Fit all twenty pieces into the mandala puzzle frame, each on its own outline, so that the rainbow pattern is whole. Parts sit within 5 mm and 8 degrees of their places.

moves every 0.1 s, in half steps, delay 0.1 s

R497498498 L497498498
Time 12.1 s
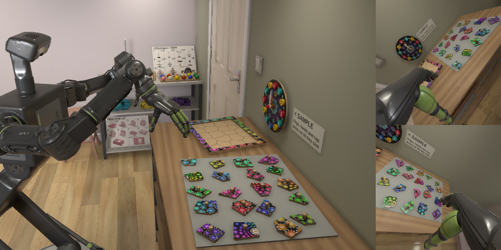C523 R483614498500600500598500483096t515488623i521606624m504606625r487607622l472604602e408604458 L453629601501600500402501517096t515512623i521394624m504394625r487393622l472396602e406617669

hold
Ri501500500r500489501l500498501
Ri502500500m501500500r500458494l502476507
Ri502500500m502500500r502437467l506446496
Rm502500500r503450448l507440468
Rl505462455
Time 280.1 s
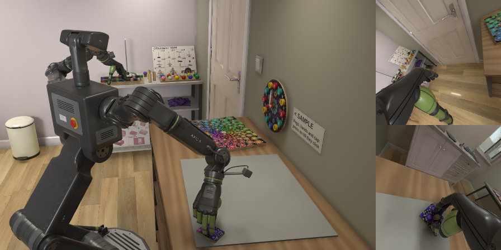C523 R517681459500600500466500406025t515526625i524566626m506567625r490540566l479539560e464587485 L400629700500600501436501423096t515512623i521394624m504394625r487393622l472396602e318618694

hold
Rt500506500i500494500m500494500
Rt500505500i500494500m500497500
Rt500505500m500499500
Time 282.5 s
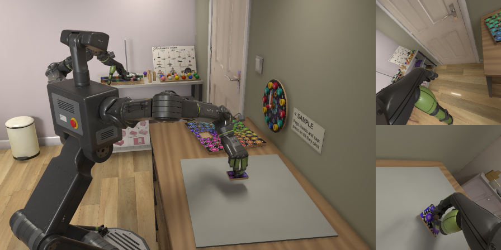C523 R547668527500600499560500420006t515535624i524557626m507555626r490541563l479539557e482593493 L400629700500600501436501423096t515512623i521394624m504394625r487393622l472396602e319618694

R512500626502448501500t500505499
R506498624503448500500
R500498625503448500500
R493500625500448500500r500500499l500500499
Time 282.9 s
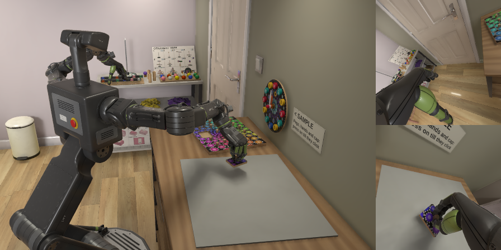C523 R549668557500600500588500453006t515535624i524557625m506555626r490541561l478540556e494610500 L400629700500600501436501423096t515512623i521394624m504394625r487393622l472396602e319618694

R487500626500448500500
R481500624502448501500e538604561
R476498625503448500500e532586569
R467498626501448498500e529572577
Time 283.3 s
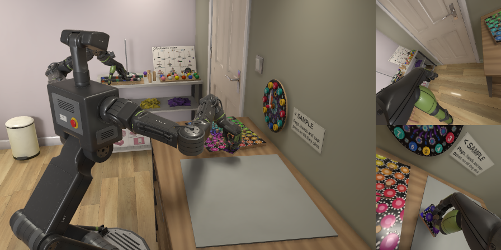C523 R545668584500600500599500489006t515535624i524557625m506555626r490541561l478540555e503633513 L400629700500600501436501423096t515512623i521394624m504394625r487393622l472396602e318618694

R460500626500448500500e526562582
R456498625500448500500
R451498625502450501500
R445500620502450501500
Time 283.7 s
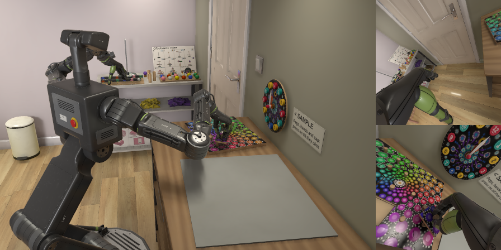C523 R536668611500600499596501528006t515535624i524557625m506555626r490541561l478540555e507645532 L400629701500600501436501423096t515512623i521394624m504394625r487393622l472396602e318618694

R442500613503452500500
R445502603503458500500
R451506583501466498500
R463512559500474500500
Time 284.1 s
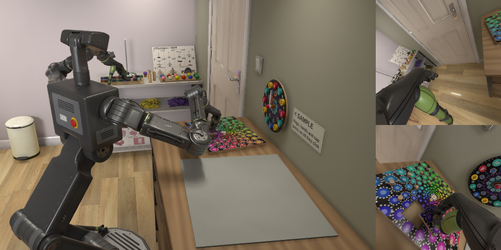C523 R526669631500600499584500554006t515535624i524557625m506555626r490541561l478540555e508649545 L400629701500600501436501423096t515512623i521394624m504394625r487393622l472396602e318618694

R476518537502484501500
R487522518502492501500
R495526504
R498520496
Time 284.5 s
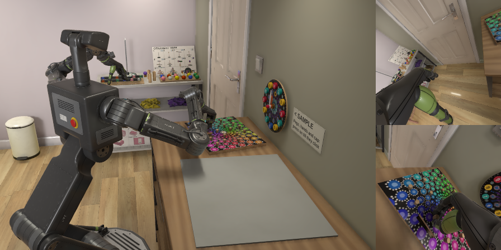C523 R521673639500600499578500563006t515535624i524557625m506555626r490541561l478540555e507652552 L400629701500600501436501423096t515512623i521394624m504394625r487393622l472396602e318618694

R500508497
hold
hold
hold
R500498497
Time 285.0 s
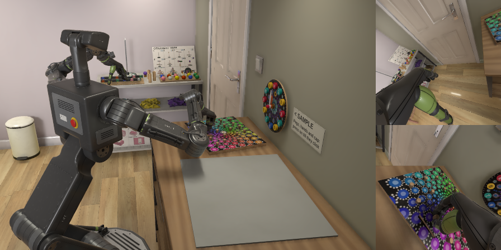C523 R521675639500600500578500562006t515535624i524557625m506555626r490541561l478540555e507653551 L400629701500600500436501423096t515512623i521394624m504394625r487393622l472396602e318618694

hold
R499498494t499504499
R499498494
hold
hold
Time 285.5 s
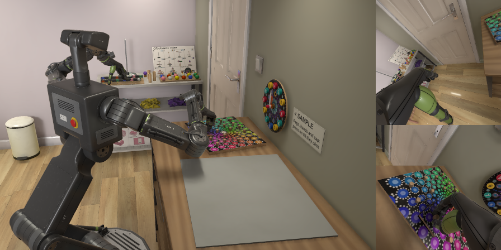C523 R521675638500600500578500562006t514535624i524557625m506555626r490541561l478540555e507653550 L400629701500600500436501423096t515512623i521394624m504394625r487393622l472396602e318618694

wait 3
R502500497501496498500
R502500497502492497500
R502504497
R501508498
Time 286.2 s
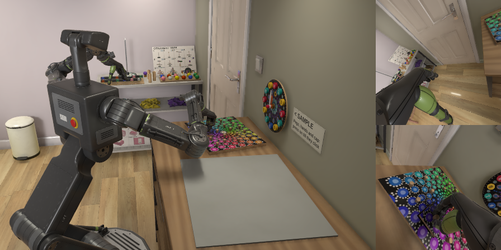C523 R522676638501600501576499565006t514535624i524557625m506555626r490541561l478540555e506653549 L400629701500600500436501423096t515512623i521394624m504394625r487393622l472396602e318618694

R501510498e501498496
R498508499
R498506499
R498506499
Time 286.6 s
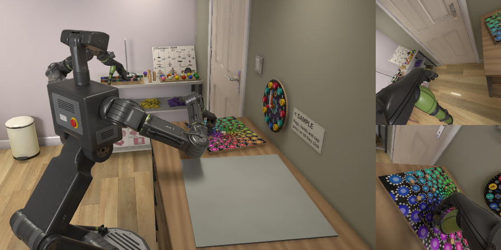C523 R522678638501600501576499565006t514535624i524557625m506555626r490541561l478540555e507653548 L400629701500600501436501423096t515512623i521394624m504394625r487393622l472396602e318618694

hold
R500500497
hold
R498500499
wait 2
Rt500504499i500499500m500498499
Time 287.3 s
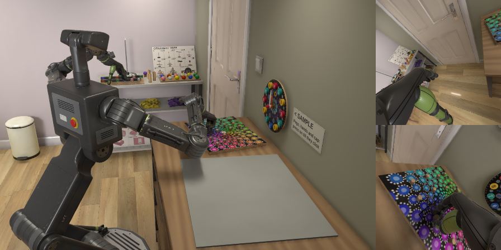C523 R522679638501600501576499565007t514534625i524557626m506555626r490541561l478540555e506654548 L400629701500600501436501423096t515512623i521394624m504394625r487393622l472396602e318618694

Rt500501500m500499500
Rt500499500i500501500m500501500
Rt500497500i500503500m500503500
Rt500495500i500506500m500506500
Rt500491500i500509500m500513500r500500502l500500502
Rt501495500m500509500r500499504l501499503
R500498497r500499504l501499504
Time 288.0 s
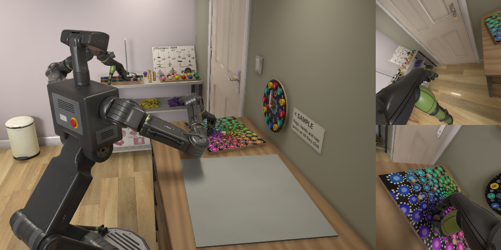C523 R522679638501600501576499565022t514527625i524564625m506565626r490541562l478540556e506654548 L400629701500600500436501423096t515512623i521394624m504394625r487393622l472396602e318618694

Rl500500502
Rr500500502l500500502
R498494499
R498480499
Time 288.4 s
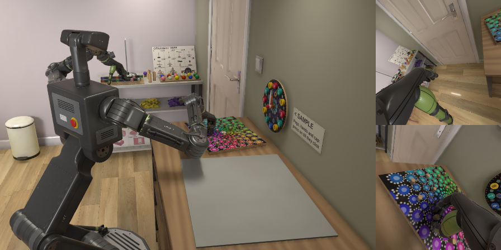C523 R522679638501600501576499565025t515527624i524567626m506567626r490540566l479539559e506654548 L400629701500600501436501423096t515512623i521394624m504394625r487393622l472396602e318618694

R498460499
R492436497500496500500
R481422492500488500500
R465420487500478500500
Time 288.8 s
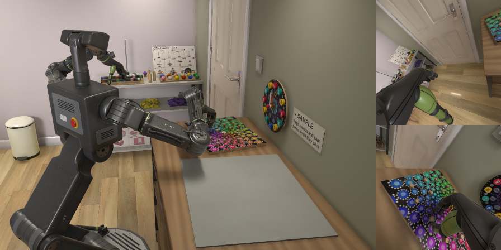C523 R521669638501600501574499567025t515527624i524567626m506567626r490540566l479539560e507651549 L400629701500600500436501423096t515512623i521394624m504394625r487393622l472396602e318618694

R448428480499470502500
R428438474499458502500
R417450468499450502500
R414458469499448502500
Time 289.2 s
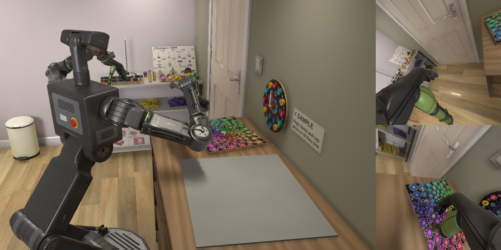C523 R506654632501600500550499586025t515527624i524567626m506567626r490540566l479539560e510645547 L400629701500600500436501423096t515512623i521394624m504394625r487393622l472396602e318618694

R418466471499452502500
R430474475500460503500
R445480481500468503500
R463486486499478502500
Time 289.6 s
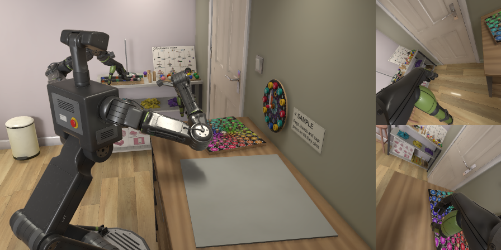C523 R491648627501600500522500597025t515527624i524567626m506567626r490540566l479539560e510643545 L400629701500600500436501423096t515512623i521394624m504394625r487393622l472396602e318618694

R477490491499486502500
R489494495
hold
hold
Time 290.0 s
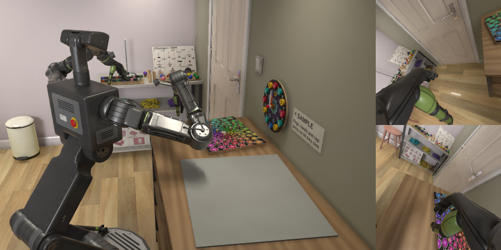C523 R488647626500600500516500599025t515527624i524567626m506567626r490540566l479539560e510642545 L400629701500600500436501423096t515512623i521394624m504394625r487393622l472396602e318618694

hold
hold
hold
hold
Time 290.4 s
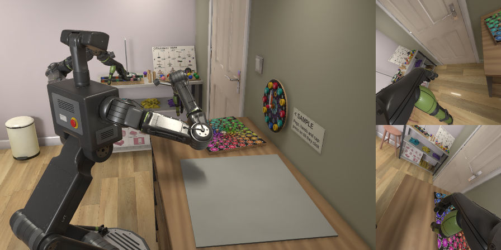C523 R488647626500600500516500599025t515527624i524567626m506567626r490540566l479539560e510642545 L400629701500600500436501423096t515512623i521394624m504394625r487393622l472396602e318618694

hold
hold
hold
hold
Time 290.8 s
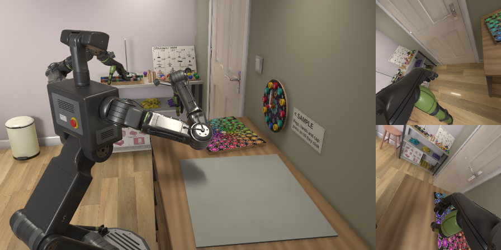C523 R488647626500600500516500599025t515527624i524567626m506567626r490540566l479539560e510642545 L400629701500600501436501423096t515512623i521394624m504394625r487393622l472396602e318618694

done
